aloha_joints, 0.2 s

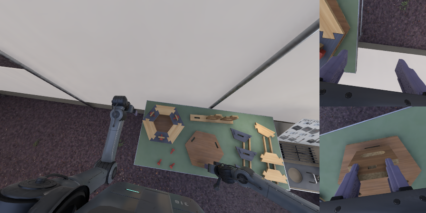R joints 22 76 -91 116 -27 -36 109, 152 -366 929, 0 0 -100, 4 100 0, 49. L joints -3 1 4 104 6 -101 -10, 410 284 1011, 0 0 -100, 0 100 0, 94. Torso joints 681. Base. Camera 214 11 1788, 35 7 -93, 19 -98 0
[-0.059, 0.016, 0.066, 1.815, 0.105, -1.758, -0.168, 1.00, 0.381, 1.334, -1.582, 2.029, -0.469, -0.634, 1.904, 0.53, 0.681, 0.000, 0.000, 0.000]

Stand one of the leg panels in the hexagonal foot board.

[-0.059, 0.016, 0.066, 1.815, 0.105, -1.758, -0.168, 1.00, 0.374, 1.322, -1.584, 2.012, -0.457, -0.632, 1.896, 0.39, 0.681, 0.000, 0.000, 0.000]
